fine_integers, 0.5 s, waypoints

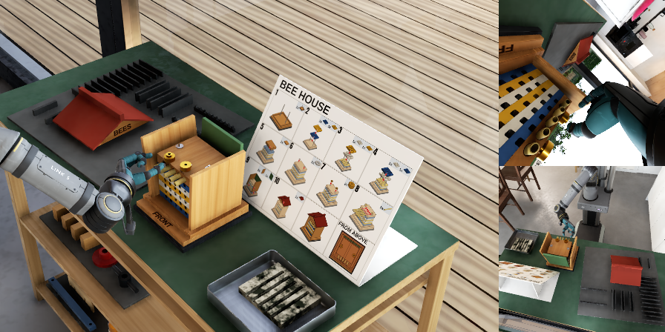R 637 -42 167, 100 2 -6, -2 100 0, 21, tips 12 16 104, 13 63 105, 5 36 62. Base. Camera -18 -1165 1131, 51 62 -60, 78 -63 1
63692,-4160,16744,-186,16348,99,2126,1237,1573,10409,1280,6295,10521,504,3623,6177,0,0,0

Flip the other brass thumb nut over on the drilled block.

67143,-4156,16344,-144,16412,139,2145,1250,1562,10410,1272,6223,10521,474,3652,6161,-2,1,1
